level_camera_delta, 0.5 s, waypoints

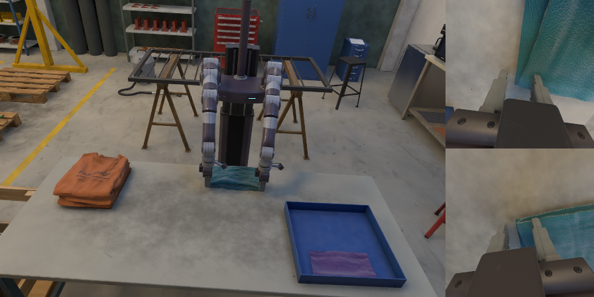R -30 1097 1208, 0 100 0, 4 0 100, 39. L 263 1101 1192, 0 100 0, 5 0 100, 39. Base. Camera 1952, 3 58 81, 100 -5 0

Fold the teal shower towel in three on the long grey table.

R499478492484501500503 L499477492484500503503 B500500500
